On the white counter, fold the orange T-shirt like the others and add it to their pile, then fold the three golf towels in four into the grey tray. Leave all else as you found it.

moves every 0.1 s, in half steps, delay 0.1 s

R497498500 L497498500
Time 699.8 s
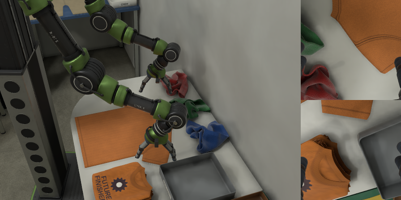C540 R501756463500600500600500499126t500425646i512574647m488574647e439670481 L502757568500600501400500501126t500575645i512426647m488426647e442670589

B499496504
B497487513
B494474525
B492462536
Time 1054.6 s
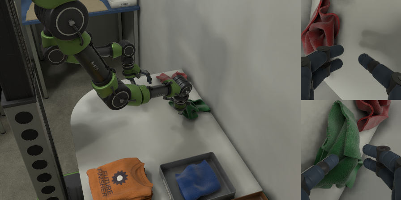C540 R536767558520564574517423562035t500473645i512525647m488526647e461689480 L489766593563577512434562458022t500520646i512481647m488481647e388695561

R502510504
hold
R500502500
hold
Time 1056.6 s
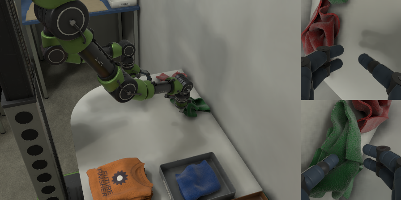C540 R538770564519564574516423562036t500473645i512525647m488526647e467685486 L489766593563577512434562458022t500520646i512481647m488481647e388695561

R500498500t500504499i500496499m500496499
Rt500503500i500496500m500496500
Rt500504500i500495500m500495500
Rt500504501i500497500
Rt500509498i500493498m500493498
Rt500502500i500499500m500499500
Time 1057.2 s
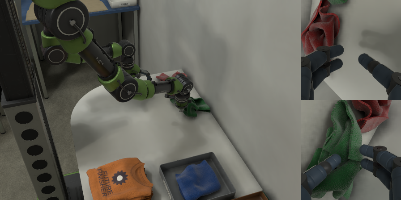C540 R538770565519564574516423562027t500477645i512521647m488521647e467685487 L489766593563577512434562458022t500520646i512481647m488481647e388695561

hold
Rt500501501i500498501m500498501
Rt500510497i500492498m500492498
Rt500522490i500483493m500482493
Rt500526486i500479491m500479491
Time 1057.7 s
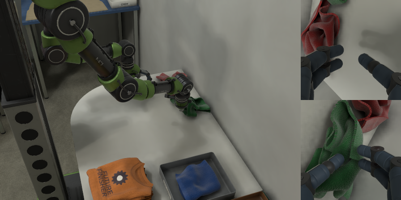C540 R538770565519564574516423562016t500483645i512516646m488516646e467685487 L489766593563577512434562458022t500520646i512481647m488481647e388695561

Ri500483493m500483493
Rt500512494i500488495m500488495
Rt500512495i500488495m500488495
R498496499t500513493i500487494m500488494
Rt500514493i500486494m500487494
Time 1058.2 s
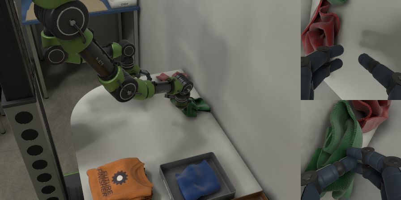C540 R538770565519564574516423562000t500500638i512503642m488503642e467685487 L489766593563577512434562458022t500520646i512481647m488481647e388695561

Rt500514492i500486493m500486493
Ri500486493
Rt500515491i500485492m500485492
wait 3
Ri500485492
Rm500485492
hold
hold
R497498498t500513492i500487493m500486493
R498498496t500511494i500489495m500489495
R498496493t500505498i500494497m500494497
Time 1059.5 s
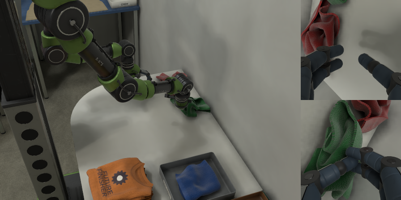C540 R538770564519564574516423562000t500501639i512502643m488502643e467685486 L489766593563577512434562458022t500520646i512481647m488481647e388695561

R497494490t500493503i500504501m500504501
R496494489t500483506i500513503m500513503
R494494488t500485506i500510503m500510503
R496492489t500484504i500513502m500512502
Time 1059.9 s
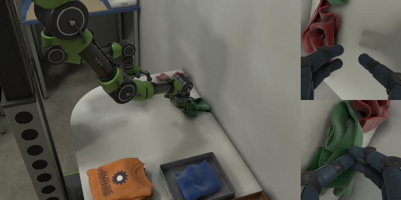C540 R538769563519564574516423562001t500491643i512509645m488509645e466686485 L489766593563577512434562458022t500520646i512481647m488481647e388695561

R497492488t500493501i500506501m500506501
R497492488t500492500i500508500m500508500
R495492486t500496500i500504500m500505500
R495492486t500494500i500507500m500507500
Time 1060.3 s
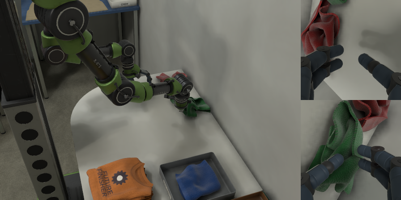C540 R537768561519564574516423562022t500479645i512519646m488519646e464687484 L489766593563577512434562458022t500520646i512481647m488481647e388695561

R495492486
R496494489t500495500i500505500m500505500
R496496492
hold
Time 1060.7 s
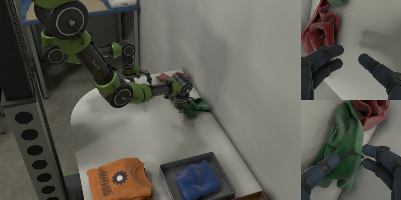C540 R537767560519564574516423562034t500474645i512525646m488525646e463688482 L489766593563577512434562458022t500520646i512481647m488481647e388695561

hold
hold
R476498499503512500500
R454498500503524500500
R437500510504536498500t500504499i500497499m500497499
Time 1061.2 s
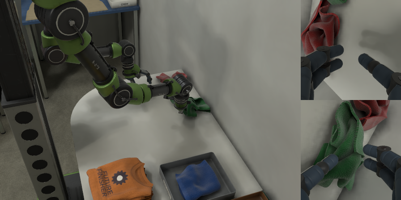C540 R536767559521564574517423562036t500473645i512526646m488526646e461689481 L489766593563577512433561458022t500520646i512481647m488481647e388695561

R434502520504540498500t500500501i500500501m500500501
R436508537504542498500t500504499i500497499m500497499
R443514547504538498500t500500501i500500501m500500501
R461514538504526498500
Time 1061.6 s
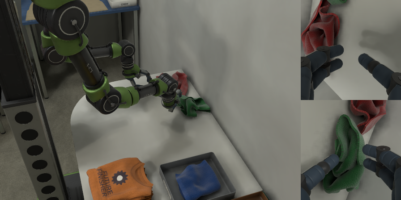C540 R526767562536562569529422555034t500474645i512525647m488525646e451692478 L489766593563576512434562458022t500520646i512481647m488481647e388695561

R479508521503514500500i500501500
Rt500499500
hold
R498498499
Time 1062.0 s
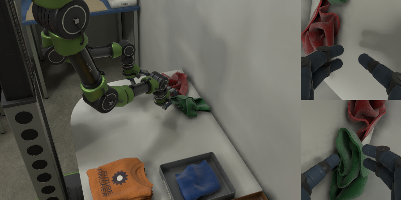C540 R522769567545561565535421550034t500474646i512525646m488525647e449692479 L489766593563577512434561458022t500520646i512481647m488481647e388695561

hold
hold
hold
R501498498
hold
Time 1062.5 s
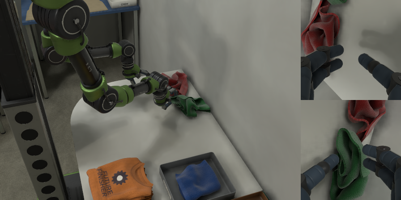C540 R522769567545561565535421550034t500474646i512525646m488525647e449692479 L489766593563577512434562458022t500520646i512481647m488481647e388695561

hold
hold
L497500498497500498500
L494502498493498500500t500501500i500499500
L487504497486494499500
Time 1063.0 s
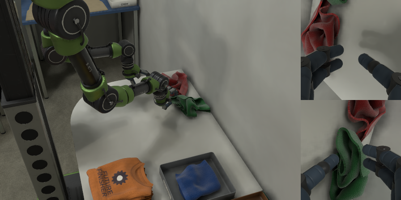C540 R522769567545561565535421550034t500474646i512525646m488525647e449692479 L489766593564576511434562457022t500520646i512481647m488481647e388695561

L484506498480490500500t500502500i500498500m500499500
L481506495474488498500i500499500
L479506494470486497500i500498500m500498500
L476502495465484496500i500499500
